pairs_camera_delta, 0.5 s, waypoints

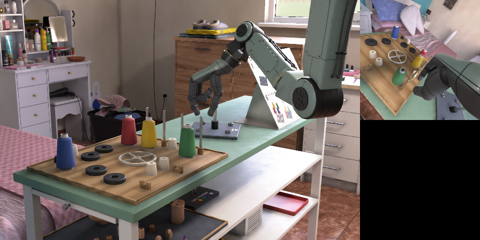R 74 -30 1434, -4 99 13, -94 -8 32, 11, tips 19 35 148, 21 77 150, 8 52 90, -13 49 80. Base. Camera 464, 1 -97 -25

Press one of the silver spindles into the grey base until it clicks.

position x=-3 y=+12 z=-4 rotation rx=-0.2 ry=+0.0 rz=+0.2 grip=+1 thumb thumb_x=+0 thumb_y=+0 thumb_z=+0 index index_x=+0 index_y=+0 index_z=+0 middle middle_x=+0 middle_y=+0 middle_z=+0 ring ring_x=+0 ring_y=+0 ring_z=+0 | base forward=+0 left=+0 turn_left=+0.0
